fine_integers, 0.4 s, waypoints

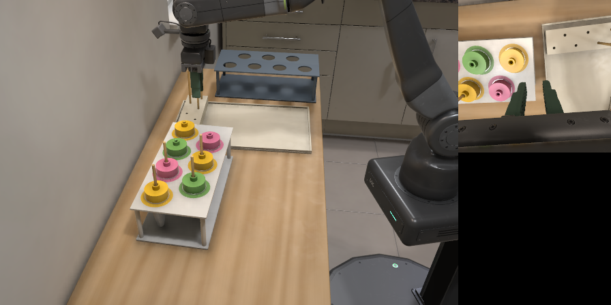R 620 -203 200, 1 1 -100, -29 -96 -1, 24. Base. Camera 695 778 737, -12 -79 -60, -99 16 -1
61988,-20346,19959,-31013,4605,-77,2441,0,0,0

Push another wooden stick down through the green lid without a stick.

60886,-36563,18045,-31059,4620,-85,2442,-2,0,-1
